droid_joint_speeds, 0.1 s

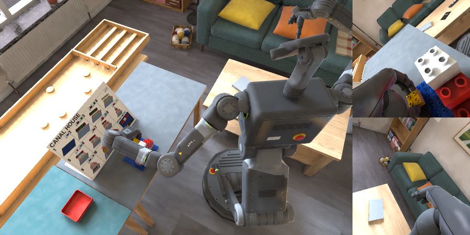R joints 99 46 -61 114 -107 103 -119, 452 -182 408, 0 0 -100, 100 0 0, 96, tips 15 -12 123, 21 106 124, 4 106 125, -13 107 122, -28 104 102. L joints -44 42 68 73 95 -93 -92, 80 653 51, 1 -1 -100, -82 57 -1, 25, tips 15 -27 124, 23 -68 125, 6 -68 125, -10 -43 56, -22 -42 51. Torso joints 299. Base. Camera -509 416 1207, 53 1 -85, -5 -100 -4

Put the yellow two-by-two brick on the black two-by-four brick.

[0.00, 0.00, 0.00, 0.00, 0.00, 0.00, 0.00, 0.00, 0.000, 0.000, 0.000, 0.000, 0.000, 0.000, 0.000, 0.000, 0.000, 0.000, 0.000, 0.000, 0.000, 0.000, 0.000, 0.00, 0.00, 0.00, 0.00, 0.00, 0.00, 0.00, 0.90, 0.000, 0.000, 0.000, 0.000, 0.000, 0.000, 0.000, 0.000, 0.000, 0.000, 0.000, 0.000, 0.000, 0.000, 0.000, 0.000, 0.000, 0.000, 0.00]
